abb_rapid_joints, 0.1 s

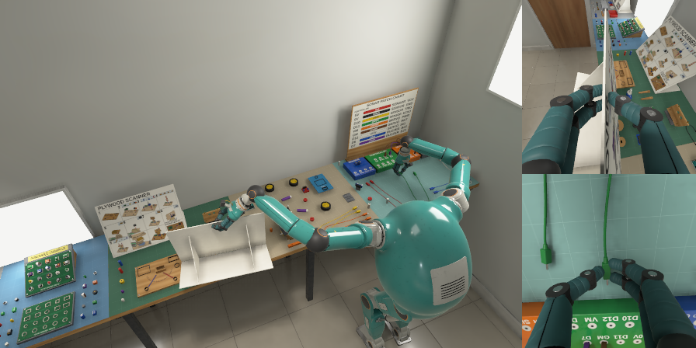R joints 86 74 -53 89 88 -95 -55, 551 -337 864, -1 0 -100, 0 100 0, 5, tips 0 -15 145, 12 7 146, -12 8 146. L joints 80 135 -53 72 -103 73 -40, 288 850 1216, 15 77 -62, 98 -18 2, 0, tips 0 5 145, 12 -11 145, -12 -6 145. Torso joints 397. Base. Camera -689 894 2305, 73 -20 -66, -33 -94 -8
T_ROB_R: MoveAbsJ [85.7,73.9,-52.7,89.2,87.8,-94.5,-55.3], vmax, fine, tool0;
T_ROB_R: g_MoveTo 5.2;
T_ROB_R: Set_thumb [0.0,-14.8,144.6];
T_ROB_R: Set_index [11.5,7.5,146.1];
T_ROB_R: Set_middle [-11.5,7.5,146.3];
T_ROB_L: MoveAbsJ [80.3,134.6,-53.3,71.9,-102.7,73.1,-39.6], vmax, fine, tool0;
T_ROB_L: g_MoveTo 0.0;
T_ROB_L: Set_thumb [0.0,5.3,144.6];
T_ROB_L: Set_index [11.5,-10.6,145.3];
T_ROB_L: Set_middle [-11.5,-6.3,145.1];
Set_torso [396.8];
Set_base [0.0,0.0,0.0];

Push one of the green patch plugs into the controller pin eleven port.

T_ROB_R: MoveAbsJ [83.5,73.6,-53.2,89.6,86.6,-91.8,-55.4], vmax, fine, tool0;
T_ROB_R: g_MoveTo 0.0;
T_ROB_R: Set_thumb [0.0,16.8,126.0];
T_ROB_R: Set_index [11.5,-17.4,132.1];
T_ROB_R: Set_middle [-11.5,-18.4,131.3];
T_ROB_L: MoveAbsJ [80.3,134.7,-53.0,71.8,-102.7,73.3,-39.8], vmax, fine, tool0;
T_ROB_L: Set_thumb [0.0,-19.7,128.7];
T_ROB_L: Set_index [11.5,11.4,133.7];
T_ROB_L: Set_middle [-11.5,23.0,125.4];
Set_base [0.2,0.0,0.0];
